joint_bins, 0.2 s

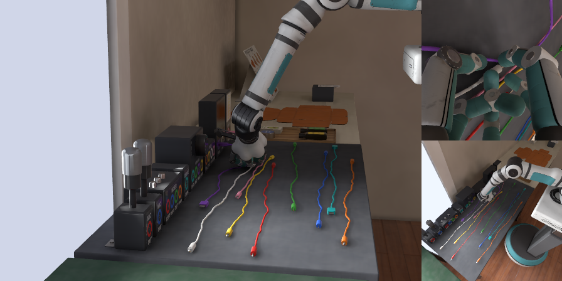R joints -20 75 77 126 -59 40, 613 21 19, 5 -72 -69, -94 -27 22, 22, tips 0 -23 145, 25 -8 146, 15 21 147, 5 -7 132, 20 7 93. Torso joints 813. Base. Camera 359 1984 519, 19 -96 -21, -98 -19 0

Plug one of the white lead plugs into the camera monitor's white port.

127 127 128 129 127 128 37 128 128 128 128 128 128 128 128 128 128 128 128 128 128 128 128 128 128 128
